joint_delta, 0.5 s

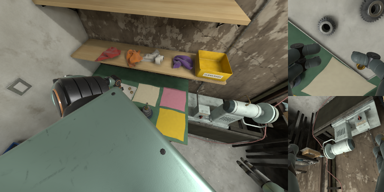R joints -27 76 141 32 -62 -32, 418 -327 1163, 57 1 -82, 0 100 1, 126, tips 0 -75 146, 12 74 147, -12 74 147. L joints -29 57 82 61 -56 -120, 259 567 903, 0 0 -100, 36 93 0, 46, tips 0 32 130, 12 -31 130, -12 -31 131. Torso joints 943. Base. Head 49 57. Camera 98 53 1691, 36 40 -84, 75 -66 0

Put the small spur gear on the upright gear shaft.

R501498500500498498500t500500500i500500500m500500500 L583492270598515374501t500501500i500500500m500499500 B500500500 E499500
